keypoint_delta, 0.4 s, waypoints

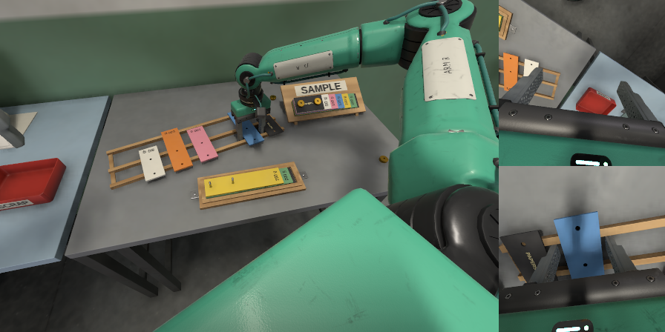R 5 490 549, 0 100 0, -90 0 -44, 67. L -354 194 175, 0 100 0, -83 0 -56, 110. Base. Camera 513, 0 77 64, 100 0 0

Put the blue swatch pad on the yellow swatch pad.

R500500499479500492520500512 L500500500
